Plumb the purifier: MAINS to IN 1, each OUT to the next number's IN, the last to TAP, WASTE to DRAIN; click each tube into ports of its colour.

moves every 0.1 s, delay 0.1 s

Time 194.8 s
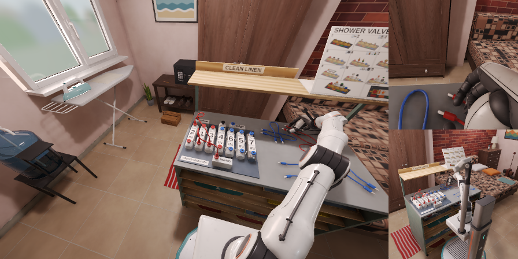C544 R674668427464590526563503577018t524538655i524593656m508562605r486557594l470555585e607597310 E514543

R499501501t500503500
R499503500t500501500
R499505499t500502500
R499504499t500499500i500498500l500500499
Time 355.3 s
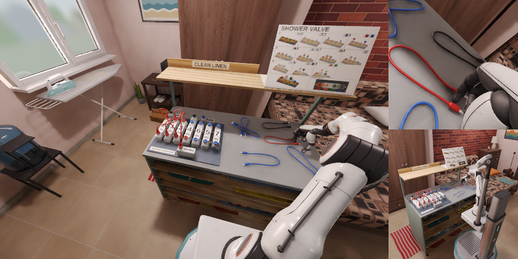C544 R673668387500599486503514599044t520521675i522612676m509562605r486557594l469556584e602573298 E514543

R499498509
R499498511i499500500
R499499513
R500499514
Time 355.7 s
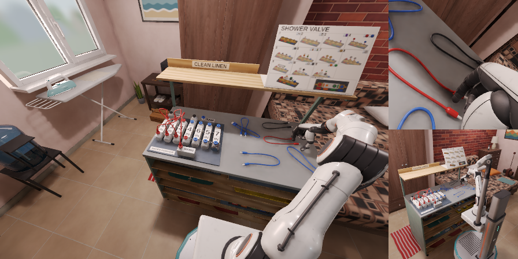C544 R673668392500599486503514599045t520521675i521612676m509562605r486557594l469556584e602576301 E514543

R500499514
R499499512
R499499507
R499498502
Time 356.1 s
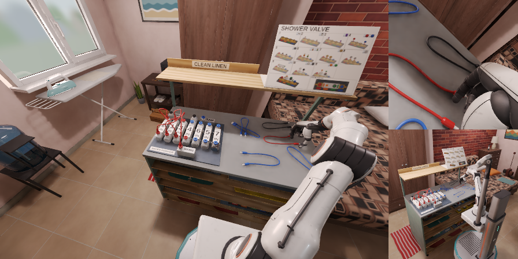C544 R673668397500599485502515599045t520521675i521612676m509562605r486557594l469556584e603581304 E514543

hold
hold
Rt501501500i500497496
R500498497503500500500t502504494i501492485
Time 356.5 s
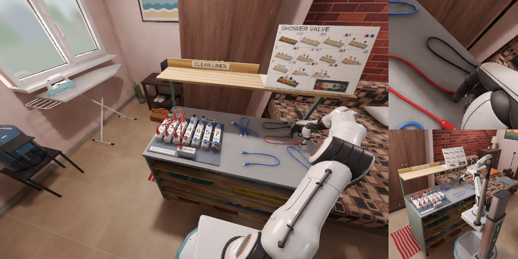C544 R673668398500599486503514599044t520521675i521612676m509562605r486557594l469556584e603581304 E514543

R501498494505500500500t503510486i503489482
R502497492506501500500t502509481i502490486
R501499492507501500500t501506486i502490495
R501499492507500500500t501508493i501494499
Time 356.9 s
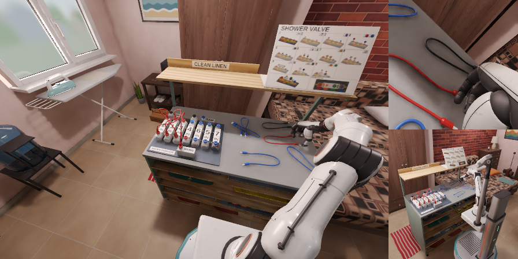C544 R674667396500600491503509600028t523531661i523600657m509562605r486557594l469556584e603577301 E514543

R501500492507500500500t501510499i500495500
R501500494505500499500i500496500
R500502496503500499500
R499503498501500500500t500501500
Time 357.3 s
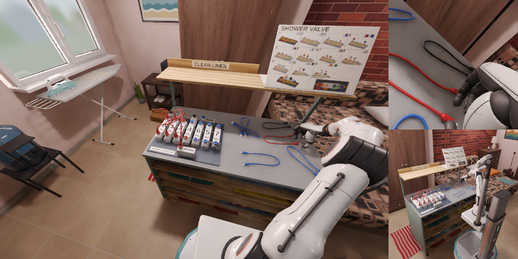C544 R674668394500600501503499600015t524541655i524592657m509562605r486557594l469556584e602573297 E514543

R499504499t500501500
R499504500t500498500
R499503499t501501498i501495498m500500499r500500499l501500499
R499504499t500500499i500499499m499500500r499500500l501500500
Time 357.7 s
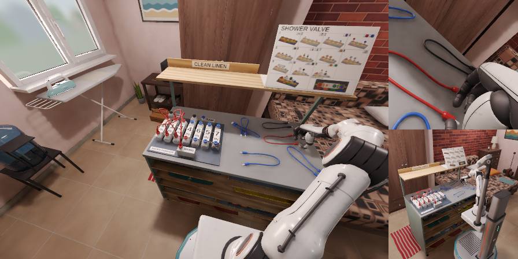C544 R674670394500600502503498600013t524541655i525591657m509562605r486557594l469556584e603573297 E514543

R499503499t501505499i501496499m500500498r500500498l501500499
R499504500t500501501i500502501m500500501r500500501l500500501
R499503500
R499503499i499502501
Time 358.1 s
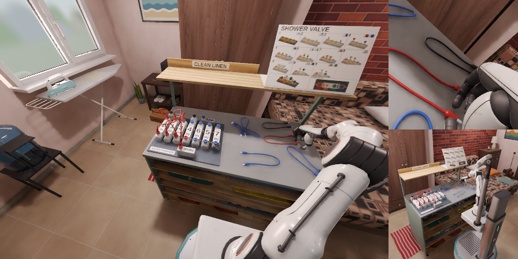C544 R674672394500600502503498600009t525544654i525588656m509562604r486557593l470556584e603574297 E514543

R499503499
R499504499
R499503499
R499502499
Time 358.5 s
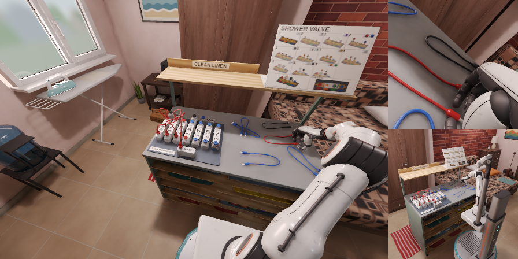C544 R674674394500600502503498600011t525543655i525590657m509562605r486557594l470556585e603574298 E514543

R500502499
R499503499
R499502499
R499499499
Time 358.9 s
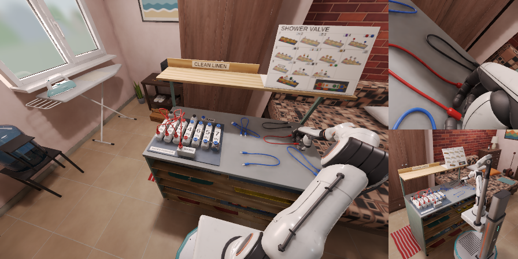C544 R674675394500600502503498600011t525543655i525590656m509562605r486557594l470556585e604575298 E514543

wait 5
Rt500503500i500498500
R499500499t500506500i501495500
R499501500
R499502500i501495500
R499502499t500502500i500496500
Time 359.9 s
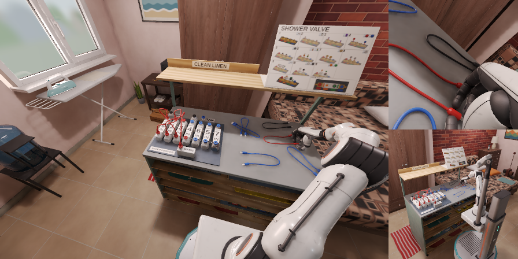C544 R674675394500600502503498600004t525548655i525586656m509562605r486557594l470556585e604575298 E514543

R499503499i500496500
Rt500502500i500496500
Rt500499500i500499500
Rt500503498i500497498m500500497r500501497l501500497
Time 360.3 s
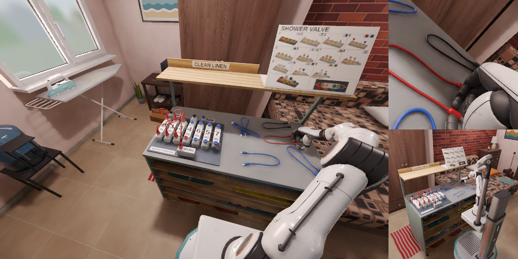C544 R675675394500600502503498600001t525550654i526582656m509562605r486557594l470556585e604575298 E514543

Rt501507497i501493497m500499495r500500496l501500496
Rt501509497i502492497r500500496
Rt501509497m500500495r500500496l501501496
Rt501509497i501492497m500500495r500500496
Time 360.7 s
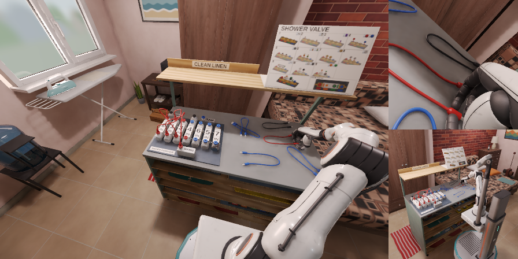C544 R675675394500600502503498600000t525551653i526580655m509561601r486557590l470556581e604575298 E514543

Rr500500496l501501497
Rm500500496r500501496l500501497
R499498499t501510496i501491496m500500496r500501496l500501497
R499493497500502500500t502518492i503484492m500501496r500501496l500501497
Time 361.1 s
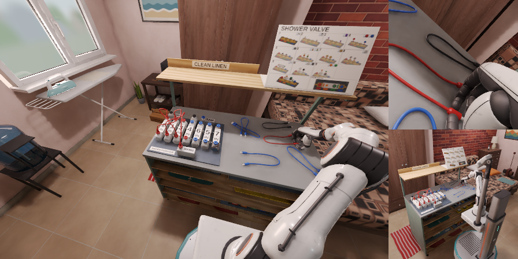C544 R675675394500600502503498600000t525551653i526580655m509561595r486557585l470558577e604575298 E514543

R498486495500504500500t503524487i504478487m500501497r499501497l500501497
R494478492500506500500i505478487m500502498
R491475491500509500500t504524487i505477486m500502498r499502498l500501498
R487476490500513500500
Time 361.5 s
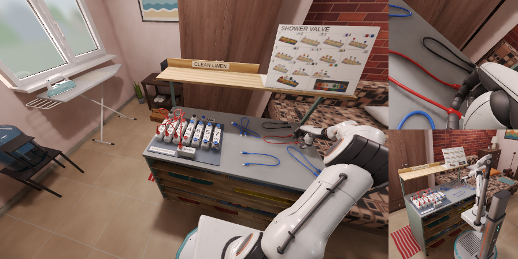C544 R673668391500600502513498599000t524552653i526580655m509563590r486559581l469559573e599567294 E514543

R485479490500516500500m500501499r500502498
R483480490500517499500
R481480490499518500500
R480481489499518500500
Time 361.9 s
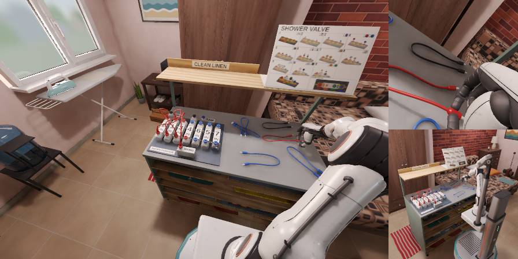C544 R666660387500600502537498593000t524552653i526580655m509564590r486560580l469559572e588555288 E514543

R478482490499517500500
R479486492499516500500
R480490495499516500500
R480493496498516500500
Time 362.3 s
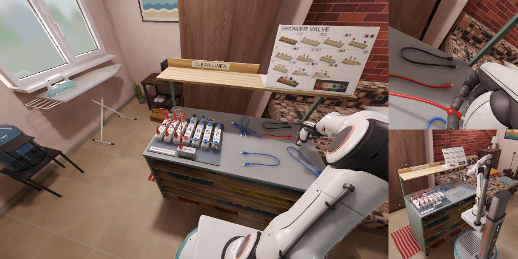C544 R659654384501600502557497582000t524552653i526580655m509564590r486560580l469559572e580549284 E514543

R479494497498515500500
R479494497499515500500
R478495497499515500500
R476495497499516500500
